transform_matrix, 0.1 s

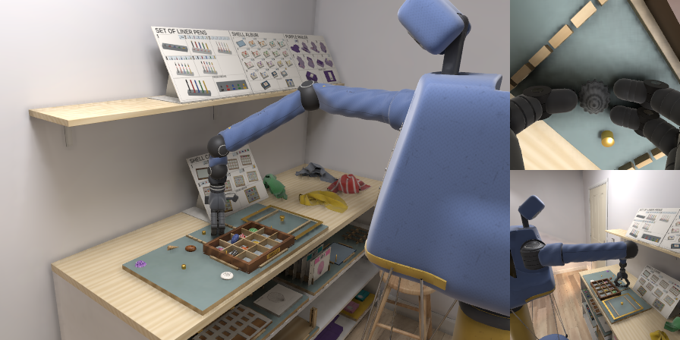R 843 -119 20, 1 1 -100, -65 76 0, 34, tips 0 -29 158, 15 27 159, -15 27 160. Base. Camera -80 1105 772, 50 -81 -30, -85 -53 3
matrix: -0.756 -0.654 0.009 0.843 -0.654 0.756 0.006 -0.119 -0.011 -0.002 -1.000 0.020; gripper: 0.034; thumb: 0.000 -0.029 0.158; index: 0.015 0.027 0.159; middle: -0.015 0.027 0.160
base: 0.000 0.000 0.000

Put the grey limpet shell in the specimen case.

matrix: -0.757 -0.654 0.011 0.843 -0.654 0.757 0.006 -0.119 -0.012 -0.002 -1.000 0.019; gripper: 0.026; thumb: 0.000 -0.024 0.159; index: 0.015 0.024 0.160; middle: -0.015 0.023 0.161
